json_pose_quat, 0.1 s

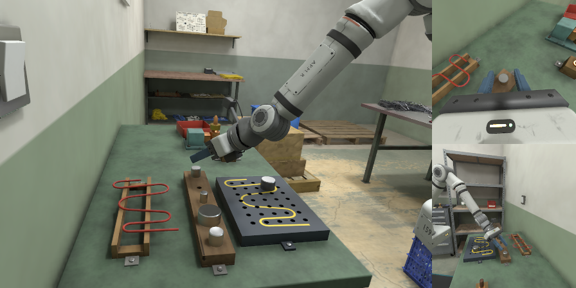R 729 -130 89, 72 -39 -57, -47 -88 0, 44. Camera 633 582 371, 8 -94 -33, -99 -11 7
{"arm": {"position": [0.729, -0.130, 0.089], "rotation": [0.113, 0.861, -0.215, 0.447], "gripper": 0.044}}

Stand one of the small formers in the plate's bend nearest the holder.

{"arm": {"position": [0.740, -0.131, 0.080], "rotation": [0.112, 0.860, -0.213, 0.449]}}
